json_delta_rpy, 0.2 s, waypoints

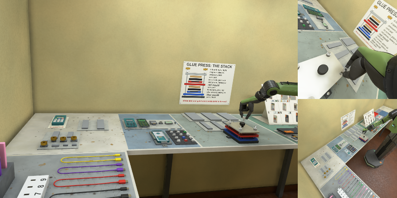R 346 -341 111, 2 -1 -100, 84 -55 2, 5, tips 15 32 125, 16 59 125, 7 45 64, -10 42 58. Base. Camera 517 1059 478, 29 -93 -23, -95 -31 7

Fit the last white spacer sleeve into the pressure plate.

{"arm": {"position": {"x": -0.7, "y": 0.6, "z": -8.2}, "rotation": {"roll": 0.1, "pitch": 0.0, "yaw": 1.0}, "grip": 0.00, "thumb": {"thumb_x": 0.9, "thumb_y": 8.7, "thumb_z": -2.2}, "index": {"index_x": 1.2, "index_y": -7.4, "index_z": -1.7}, "middle": {"middle_x": 0.0, "middle_y": 0.0, "middle_z": -0.2}, "ring": {"ring_x": 0.0, "ring_y": -1.3, "ring_z": 1.0}}}
